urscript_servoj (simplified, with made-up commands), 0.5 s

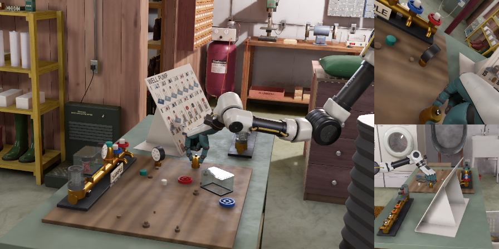R joints 24 11 78 -17 -76 48, 544 -389 927, 0 0 -100, 64 -77 0, 10, tips 15 29 124, 15 65 125, 7 43 72, -10 40 64, -21 39 57. Torso joints 446. Base. Camera 1048 1028 1482, -30 -91 -28, -95 30 4
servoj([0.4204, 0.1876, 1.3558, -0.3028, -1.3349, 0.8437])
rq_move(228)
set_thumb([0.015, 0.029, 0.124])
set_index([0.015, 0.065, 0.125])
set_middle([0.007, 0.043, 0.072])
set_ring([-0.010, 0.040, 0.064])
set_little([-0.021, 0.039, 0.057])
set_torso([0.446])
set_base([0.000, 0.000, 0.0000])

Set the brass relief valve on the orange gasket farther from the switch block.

servoj([0.4265, 0.2492, 1.5180, -0.1681, -1.4394, 0.6665])
rq_move(255)
set_thumb([0.017, 0.049, 0.117])
set_index([0.018, 0.047, 0.119])
set_middle([0.007, 0.043, 0.066])
set_ring([-0.010, 0.040, 0.059])
set_little([-0.021, 0.040, 0.054])
set_base([0.000, 0.000, -0.0001])
